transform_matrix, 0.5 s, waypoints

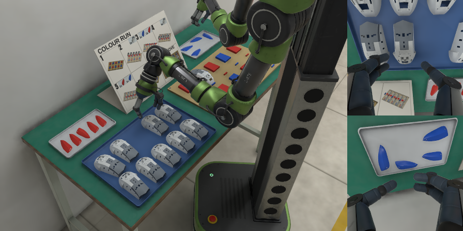R 255 -646 87, 19 6 -98, 60 79 17, 31, tips 0 -24 129, 12 24 131, -12 23 131. L 453 12 74, -3 3 -100, 69 73 0, 67, tips 0 43 146, 12 -41 146, -12 -42 146. Base. Camera 292 1016 1050, 4 -71 -70, -100 -6 0
right matrix: -0.781 0.595 0.189 0.255 0.615 0.786 0.063 -0.646 -0.111 0.166 -0.980 0.087; gripper: 0.031; thumb: 0.000 -0.024 0.129; index: 0.012 0.024 0.131; middle: -0.012 0.023 0.131
left matrix: -0.725 0.688 -0.031 0.453 0.688 0.726 0.026 0.012 0.041 -0.002 -0.999 0.074; gripper: 0.067; thumb: 0.000 0.043 0.146; index: 0.012 -0.041 0.146; middle: -0.012 -0.042 0.146
base: 0.000 0.000 0.000

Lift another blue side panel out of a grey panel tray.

right matrix: -0.758 0.652 -0.023 0.213 0.652 0.757 -0.029 -0.675 -0.001 -0.037 -0.999 0.043; index: 0.012 0.025 0.131; middle: -0.012 0.024 0.131
left matrix: -0.725 0.688 -0.031 0.454 0.688 0.726 0.027 0.012 0.041 -0.002 -0.999 0.074; gripper: 0.068; thumb: 0.000 0.042 0.146; middle: -0.012 -0.041 0.146
